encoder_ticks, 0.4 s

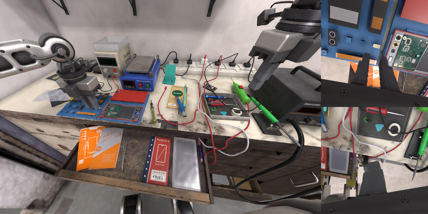R joints 139 70 -110 118 -64 105 39, 330 -300 271, 0 0 -100, 17 -98 0, 0. L joints 98 47 -94 99 -84 91 36, 459 213 135, -1 0 -100, -28 -96 0, 18. Torso joints 228. Base. Head -8 45. Camera 121 -11 432, 70 -10 -71, -14 -99 0
3627,2842,792,3391,1325,3244,2489,0,3159,2581,979,3170,1088,3085,2454,18,228,0,0,2048,1957,2560

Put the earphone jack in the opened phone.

3627,2842,792,3391,1325,3244,2489,0,3142,2559,973,3133,1075,3069,2438,18,228,0,0,2048,1957,2560
